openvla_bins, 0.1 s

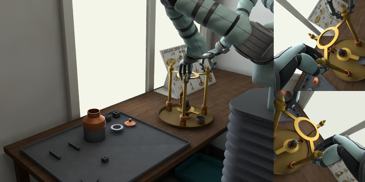R 347 -103 1523, -1 93 36, -85 -20 48, 18, tips 10 24 104, 21 53 105, 6 56 106. L 217 -55 1402, -1 93 36, 34 34 -88, 17, tips 17 -24 104, 21 -56 106, 4 -52 104. Base. Camera 698, 0 -93 -36

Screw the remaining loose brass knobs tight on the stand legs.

128 128 128 128 128 128 11 123 119 131 129 131 129 128 133 130 128 128 128 128 128 128 9 133 137 132 130 121 131 128 126 129 128 128 128
